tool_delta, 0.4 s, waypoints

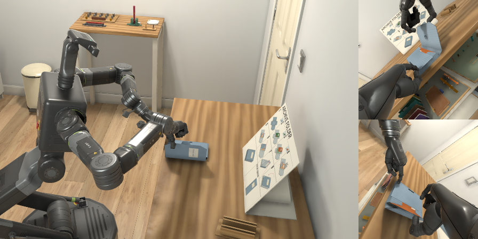R 37 994 1414, 27 96 11, 27 -19 94, 29, tips 16 17 107, 16 77 108, 6 44 74, -10 40 66, -21 39 60. L -48 1087 1571, 22 97 -9, -91 23 35, 0, tips 33 -78 95, 29 -110 121, 5 -40 64, -10 -38 59, -22 -38 55. Base. Camera 1098, 2 53 85, 100 -5 0

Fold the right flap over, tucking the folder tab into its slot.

R502497524500500500499t500500500i500500501m500500500r500500500l500500500 L500502506496500500500t500500500i500506502m500500500r500500501l500500501 B500500500
